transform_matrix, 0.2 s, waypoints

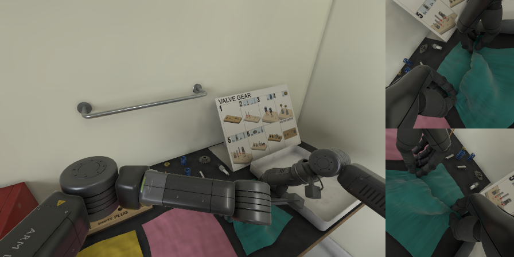R 588 -168 14, -1 -1 -100, 46 89 -1, 0, tips 19 69 109, 21 77 125, 4 71 124, -13 72 122, -28 75 109. L 506 -52 26, 0 0 -100, -99 -17 0, 0, tips 17 -45 122, 21 -58 126, 4 -46 121, -12 -49 122, -28 -50 109. Base. Head 9 20. Camera 164 12 501, 87 14 -48, 15 -99 -2
right matrix: -0.886 0.464 -0.007 0.588 0.464 0.886 -0.008 -0.168 0.003 -0.010 -1.000 0.014; gripper: 0.000; thumb: 0.019 0.069 0.109; index: 0.021 0.077 0.125; middle: 0.004 0.071 0.124; ring: -0.013 0.072 0.122; little: -0.028 0.075 0.109
left matrix: 0.169 -0.986 0.000 0.506 -0.986 -0.169 0.004 -0.052 -0.004 -0.001 -1.000 0.026; gripper: 0.000; thumb: 0.017 -0.045 0.122; index: 0.021 -0.058 0.126; middle: 0.004 -0.046 0.121; ring: -0.012 -0.049 0.122; little: -0.028 -0.050 0.109
base: 0.000 0.000 0.000
head: 0.148 0.351

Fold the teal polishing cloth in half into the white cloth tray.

right matrix: -0.886 0.463 -0.017 0.587 0.464 0.886 -0.020 -0.169 0.005 -0.025 -1.000 0.011; thumb: 0.020 0.076 0.106; index: 0.020 0.054 0.119; middle: 0.004 0.063 0.122
left matrix: 0.169 -0.986 -0.001 0.506 -0.986 -0.169 0.004 -0.052 -0.004 0.000 -1.000 0.029; thumb: 0.022 -0.082 0.098; index: 0.019 -0.030 0.113; middle: 0.005 -0.042 0.119; ring: -0.012 -0.048 0.122; little: -0.027 -0.051 0.109
